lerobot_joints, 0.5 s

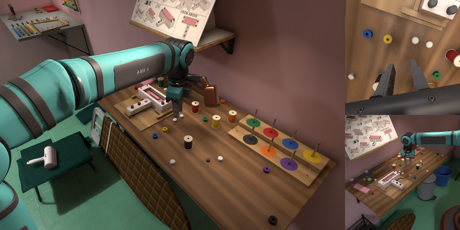R joints -13 0 101 0 79 75, 644 133 89, -1 1 -100, 88 47 0, 29. Camera 214 -334 588, 51 59 -63, 74 -67 -3
{"j1.pos": -12.7, "j2.pos": 0.4, "j3.pos": 100.5, "j4.pos": 0.4, "j5.pos": 79.2, "j6.pos": 74.7, "grip.pos": 26}

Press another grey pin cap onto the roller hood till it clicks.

{"j1.pos": 0.5, "j2.pos": -3.1, "j3.pos": 106.6, "j4.pos": 0.0, "j5.pos": 76.8, "j6.pos": 61.6, "grip.pos": 26}
